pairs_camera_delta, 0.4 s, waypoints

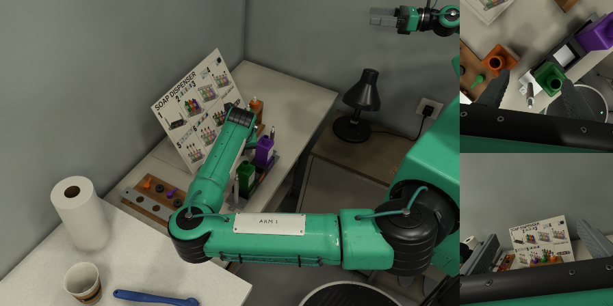R 443 -423 1217, -96 -16 23, 28 -54 79, 110. L 17 3 1267, -5 42 91, 99 -9 10, 73. Base. Camera 1136, 1 -68 -74

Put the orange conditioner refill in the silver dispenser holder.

R: position x=+0 y=+0 z=+0 rotation rx=+0.0 ry=+0.0 rz=+0.1 | L: position x=-33 y=+12 z=+9 rotation rx=+4.5 ry=-24.2 rz=-23.0 grip=+8 | base forward=+0 left=+0 turn_left=+0.0
